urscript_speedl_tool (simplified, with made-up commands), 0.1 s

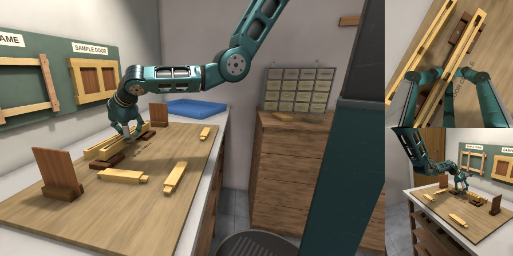R -229 235 602, -5 92 38, 96 14 -23, 24, tips 0 -22 153, 16 9 152, -17 10 151. Base. Camera 1118, 0 32 95, 100 1 0

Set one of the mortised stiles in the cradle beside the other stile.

speedl(in_tool([-0.017, 0.004, 0.001, 0.00, 0.00, 0.00]), a=5)
rq_move(240)
set_thumb([0.000, 0.000, 0.000])
set_index([0.000, 0.000, 0.000])
set_middle([0.000, 0.000, 0.000])
set_base([0.000, 0.000, 0.00])
